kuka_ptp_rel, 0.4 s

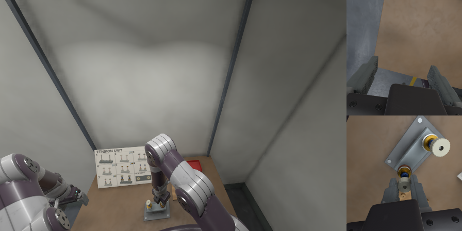R joints -32 56 1 124 0 -1 -99, 328 -17 146, 0 0 -100, 74 67 0, 25. L joints 37 40 10 103 0 26 -37, 380 430 237, 0 0 -100, 0 -100 0, 94. Torso joints 890. Base. Camera 29 -15 965, 81 -19 -56, -23 -97 0

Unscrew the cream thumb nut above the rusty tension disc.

R: PTP_REL {A1 0.08, A2 1.68, A3 -3.28, A4 1.65, A5 -24.86, A6 -0.05, A7 -22.19}
R: GRIP(15.5)
L: PTP_REL {A1 0.10, A2 -0.96, A3 2.00, A4 -1.22, A5 0.07, A6 0.19, A7 -0.17}
